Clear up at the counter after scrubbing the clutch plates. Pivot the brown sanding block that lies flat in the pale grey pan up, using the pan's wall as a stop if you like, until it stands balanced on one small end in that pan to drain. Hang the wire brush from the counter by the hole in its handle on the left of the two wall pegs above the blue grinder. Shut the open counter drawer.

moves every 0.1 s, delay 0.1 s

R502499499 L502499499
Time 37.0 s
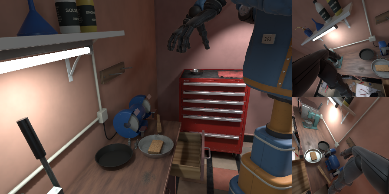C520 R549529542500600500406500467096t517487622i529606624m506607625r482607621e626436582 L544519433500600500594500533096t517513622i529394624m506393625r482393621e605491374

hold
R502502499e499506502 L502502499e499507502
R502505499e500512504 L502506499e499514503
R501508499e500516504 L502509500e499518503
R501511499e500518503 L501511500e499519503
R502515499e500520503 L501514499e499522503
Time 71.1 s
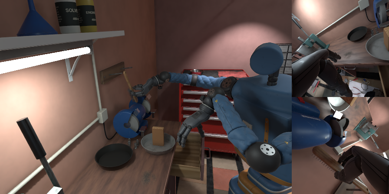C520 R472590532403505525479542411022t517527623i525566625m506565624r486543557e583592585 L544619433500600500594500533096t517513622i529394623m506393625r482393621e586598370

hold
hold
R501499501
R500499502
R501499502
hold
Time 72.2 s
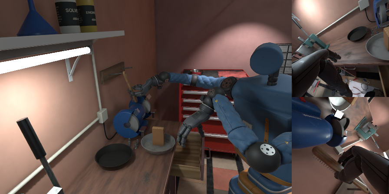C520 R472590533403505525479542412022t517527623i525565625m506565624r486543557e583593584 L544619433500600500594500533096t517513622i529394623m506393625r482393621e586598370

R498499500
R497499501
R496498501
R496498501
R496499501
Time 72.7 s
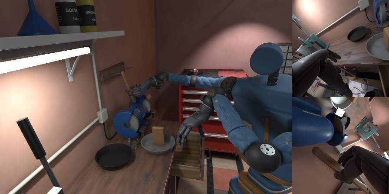C520 R469590533403505525479542411022t517526623i525565625m506565624r486543557e581595583 L544619433500600500594500533096t517513622i529394623m506393625r482393621e586598370

R496499501
hold
hold
hold
R498499500499500500500
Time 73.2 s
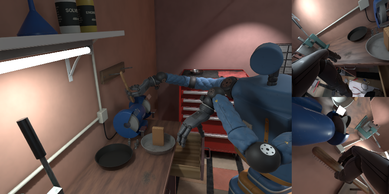C520 R467591534403505525479541411022t517526623i525565625m506565624r486543557e579596582 L544619433500600500594500533096t517513622i529394623m506393625r482393621e586598370

R495500500
R493500500498501500500
R492501499497501501500
R492502497496500501500
R493502497496501501500
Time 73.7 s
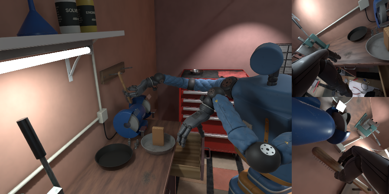C520 R463592534403505525478537410022t517526623i525565625m506565624r486543557e577599580 L544619433500600500594500533096t517513622i529394623m506393625r482393621e586598370

R496501497497501501500
hold
R502499500
hold
hold
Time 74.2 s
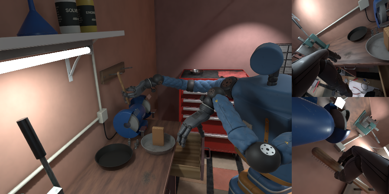C520 R461593533404505526477534409022t517526623i525565625m506565624r486543557e575601579 L544619433500600500594500533096t517513622i529394623m506393625r482393621e586598370

R499499498499501499500
R496500497497502499500
R493501495494502500500
R492502492491502500500
R492502490490502501500
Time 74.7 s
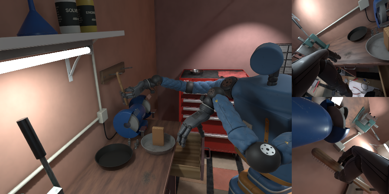C520 R459593531404508528475528407022t517526623i525565625m506565624r486543557e573604576 L544619433500600500594500533096t517513622i529394623m506393625r482393621e586598370

R492502488489501503500
R493502487488501503500
R494501486489501503500
R496500488491501503500
R499499491493501502500
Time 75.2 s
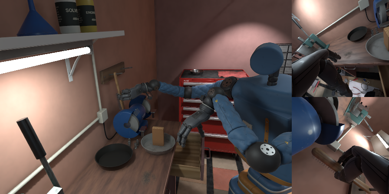C520 R454595525404509528472506404022t517526623i525565625m506565624r486543557e569612570 L544619433500600500594500533096t517513622i529394623m506393625r482393621e586598370

R501499495496501501500
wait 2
Rt503523493i499487496m500490496
Rt501508498i500496499m500496499
Rt500499500i500501500m500501500
Rt500499500
Rt500499500i500502500m500502500
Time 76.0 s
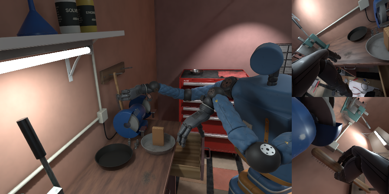C520 R453595523405509529471501404024t516524624i525566625m506565624r486543557e568615567 L544619433500600500594500533096t517513622i529394623m506393625r482393621e586598370

Rt500499500i500502500m500502500
Rt501495500i501506500m500506500r500499501
Rt501490500i501511500m500512500r500499505
Rt501488500i501513500m500513501r500497507
Rt500492500r500498507
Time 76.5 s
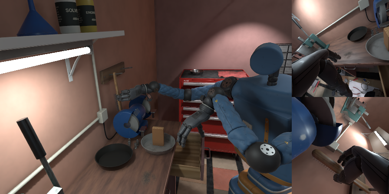C520 R453596523405509529471501404041t517517624i526575625m506575624r487542559e568615567 L544619433500600500594500533096t517513622i529394623m506393625r482393621e586598370

Rr500499505
Rr500500503
hold
Rr500500501
hold
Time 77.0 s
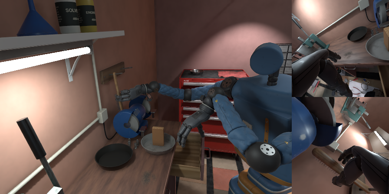C520 R453595523405509529471501404054t517511624i527582625m506581625r487540566e568615567 L544619433500600500594500533096t517513622i529394623m506393625r482393621e586598370

hold
hold
R509497497 L501504498501502503500
R519496494 L502510496502505505500e506505484
R530496491 L505519493503508508500e511511475
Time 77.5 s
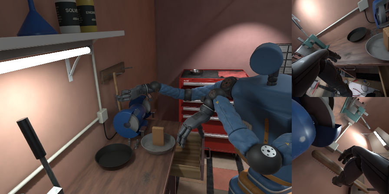C520 R456595522405509529471501404054t517511624i527582625m506581625r487540566e569615568 L544620433497600501595502531096t517513622i529394623m506393625r482393621e587599369

R538499488 L507526492503511511500
R543504487 L511530493503512513500
R543508488 L514532495504512513500
R535508490 L517533497504513513500
R523505493 L520534498503513513500e532526472
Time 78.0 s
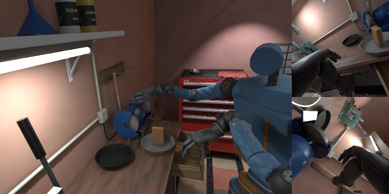C520 R477598516405509529471501404054t517511624i527582625m506581625r487540566e579619575 L548636430476597509597522511096t517513622i529394623m506393625r482393621e597610353

R512502497e504507498 L523535499503513513500e534525475
L525536501503513513500e536526478
R501499499 L527537503503513513500e538527481
L529536504502513513500e539526485
L531536506502513513500e539525489
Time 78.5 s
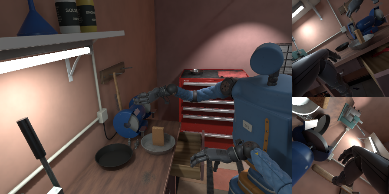C520 R481599515405509529471501404054t517511624i527582625m506581625r487540566e582622575 L561657431457588522588546488096t517513622i529394623m506393625r482393621e616625341

L532537508502513513500e539523492
L533537510502513513500e537522497
L534538512502513514500e533521501
L533538514502513514500e527520506
L532538516502513513500e520519510
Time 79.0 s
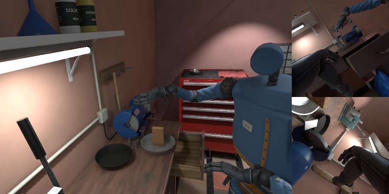C520 R481599515405509529471501404054t517511624i527582625m506581625r487540566e582622575 L579678437444574537568567470096t517513622i529394623m506393625r482393621e637638338

L528537519501513513500e509518515
L523535522501513514500e497518520
L512531524501512513500e487516525
L500524524501510511500
L488513517500505507500
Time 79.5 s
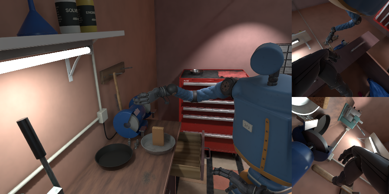C520 R481599515405509529471501404054t517511624i527582625m506581625r487540566e581622575 L590698450438559553541581458096t517513622i529394623m506393625r482393621e640648347

L480503510
L476499507
L473498508500500500500
L465498510
L457498512
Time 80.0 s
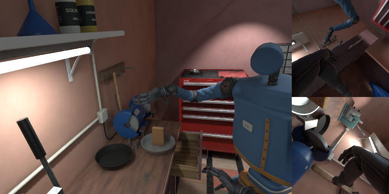C520 R481599515405509529471501404054t517511624i527582625m506581625r487540566e582622575 L575700457437556554536583457096t517513622i529394623m506393625r482394621e629651358

L453498513
L453499513
L454498513r500499500
L457498513
L465498510r500498500
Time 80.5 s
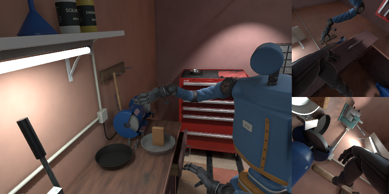C520 R481599515405509529471501404054t517511624i527582625m506581625r487540566e582622575 L551700463437556554536583457096t517513622i529394623m506393625r482394621e618649369

L474498508
L481499506r500498499
L485499504
L488499503
L489498503
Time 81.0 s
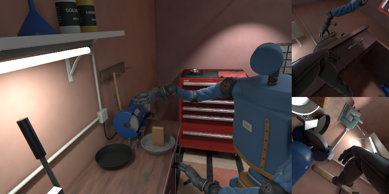C520 R481599515405509529471501404054t517511624i527582625m506581625r487540566e582622575 L538700467437556554536583457096t517513622i529394623m506393625r482393621e610646379

L493498502
hold
hold
hold
hold
R501498500 Lr500497500
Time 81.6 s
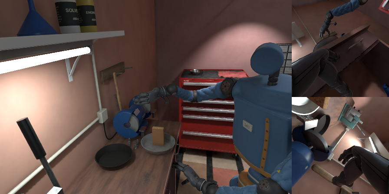C520 R481599515405509529471501404054t517511624i527582625m506581625r487540566e582622575 L536700468436555554535583458096t517513622i529394623m506393625r482395621e609646382

Lr500496500
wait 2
L504498498r500495499
L512496496499501498500
R501498499 L525495493r500498499
L534493490r500502500
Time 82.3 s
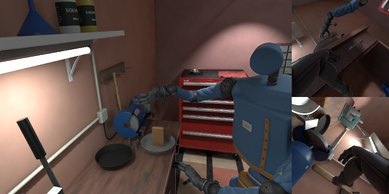C520 R480599515405509529471501404054t517511624i527582625m506581625r487540566e581622575 L541699466437556554536583457096t517513622i529394623m506393625r482390621e611647376

L537493489r500503500e515503472
L535493490
L527494492
L519496494
L510497497
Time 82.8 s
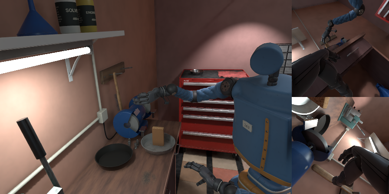C520 R480599515405509529471501404054t517511624i527582625m506581625r487540566e581622575 L557696462437556554536582457096t517513622i529394623m506393625r482393621e619648365

hold
hold
hold
hold
hold
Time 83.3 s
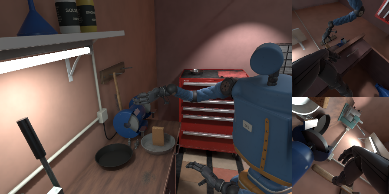C520 R480599515405509529471501404054t517511624i527582625m506581625r487540566e581622575 L558696461438556554536582457096t517513622i529394623m506393625r482393621e620648364

hold
L501498500
hold
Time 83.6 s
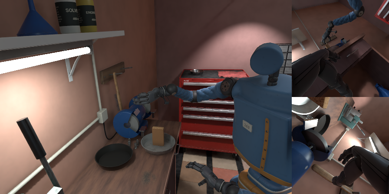C520 R480599515405509529471501404054t517511624i527582625m506581625r487540566e581622575 L558696461438556554536582457096t517513622i529394623m506393625r482393621e620648364

L501498499
hold
hold
hold
hold
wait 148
done
